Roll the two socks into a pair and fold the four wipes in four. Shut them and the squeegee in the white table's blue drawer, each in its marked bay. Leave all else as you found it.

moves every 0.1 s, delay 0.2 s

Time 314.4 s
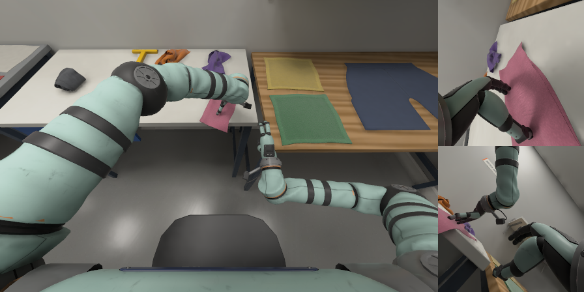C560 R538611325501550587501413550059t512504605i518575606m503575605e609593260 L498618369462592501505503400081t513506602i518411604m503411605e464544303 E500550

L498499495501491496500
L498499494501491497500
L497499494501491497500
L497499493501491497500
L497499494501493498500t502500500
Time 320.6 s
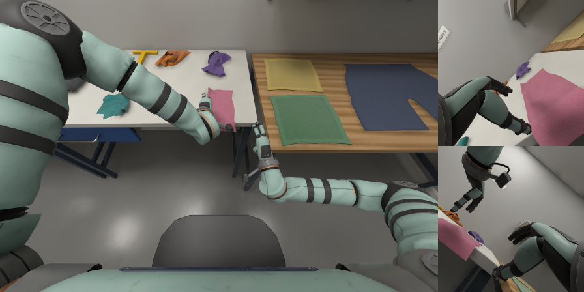C560 R531613326483549585500413550060t512503605i518576606m503576605e609592263 L489606348500588547509547412070t513501605i518420607m503417605e439526305 E500550

R490500500501496502500 L494500483514507495500t500505498e467545495
R489501499501497502500 L495504483514507495500t500501500i500499499e474544493
R488502500501497502500 L496508483514507496500t500486500i500501501m500506500e480542491
R487503503501496502500 L496513484515507497500t500500499i500499499m500501500e485542490
R486503505501496502500 L497517485515507497500t500497500i500501500m500501500e488541488
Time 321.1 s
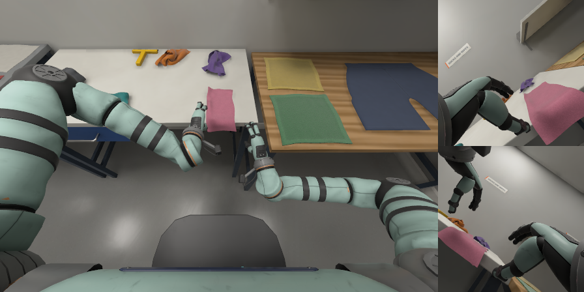C560 R526613326476548584501413549061t512502605i518576606m503577605e607592264 L487606338516573566504567426062t513498605i517424606m503423605e420548303 E500550

R486504506501497502500 L497520486514507497500t500507499i500499498m500497500e490540486
R487505506502497501500 L497519488514507497500e491536485
R490506506504497501500 L499518492515506497500e494534485
R492507508506498501500 L500516497515505498500e497532485
R494510510511499501500 L502515504515503499500e502530485
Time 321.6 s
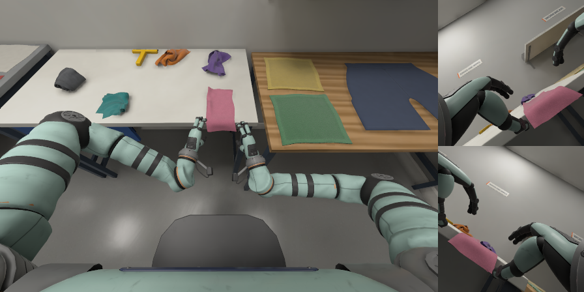C560 R518616329469545584500412547061t512502605i518576606m503577605e602595268 L486614331530552580500584446060t513496605i517424605m503424605e413569296 E500550

R495512511514500500500 L504513510515501499500e507530486
R497510509512500500500 L504509510512500500500e508524489
R498507506508500500500 L503506508508500500500e506517492
R499503503504500500500 L502502504504500500500
hold
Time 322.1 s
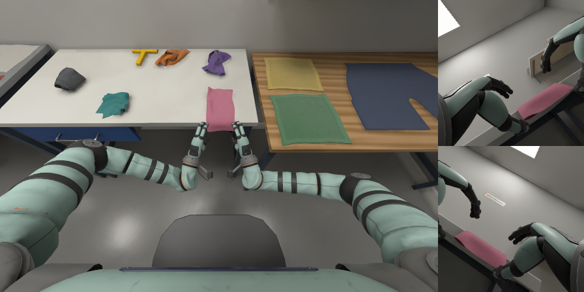C560 R515621334467527590500404529062t512502605i518576606m503577605e593599270 L488621334535528590500595470062t513498604i517423605m503423605e414586289 E500550

hold
hold
hold
R498499506 L502499506e502502499
R496499512 L504500513e504504498
R495500516 L506500516e505505498
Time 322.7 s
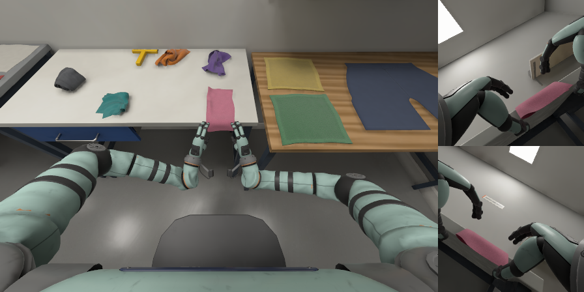C560 R515623335467524591500403526062t512502605i518576606m503577605e592600270 L488622336535525590500596474062t513498604i517423605m503423605e415588288 E500550

R496499516 L506499515e506505499
R498499509 L504499509e504503500
R499498502
hold
Rt500502500i500498500m500497500 Lt500497500i500503500m500503500
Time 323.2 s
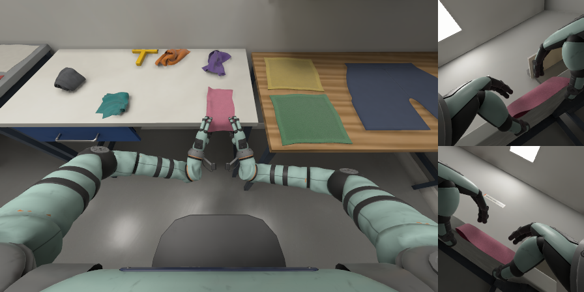C560 R513623343467524591500403526062t512502605i518576606m503577605e588600273 L491623343535525591500596474062t513498604i517423605m503423605e418590287 E500550

Rt500504500m500498500 Lt500494501i500504501m500501500
Rt500502500i500499500m500498500 L500498499t500498500i500502500m500502500e499503497
Rt500505500i500498500m500498500
Rt500502500m500497500 Lt500499500i500502500m500503500
R500498498t500502500m500499500 L500498498t500497500m500501500
